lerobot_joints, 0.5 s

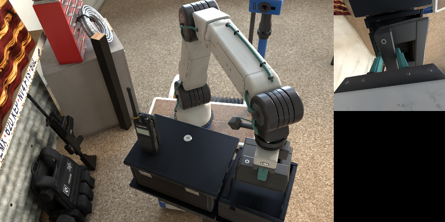R joints -29 11 79 0 89 127, 718 245 1250, 0 1 -100, -99 14 0, 34. Camera 1169 170 1952, -64 -22 -73, -22 97 -11
{"j1.pos": -29.4, "j2.pos": 11.1, "j3.pos": 79.2, "j4.pos": 0.5, "j5.pos": 89.2, "j6.pos": 127.4, "grip.pos": 31}

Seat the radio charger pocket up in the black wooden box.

{"j1.pos": -29.0, "j2.pos": 10.5, "j3.pos": 82.6, "j4.pos": 0.4, "j5.pos": 86.8, "j6.pos": 131.9, "grip.pos": 0}
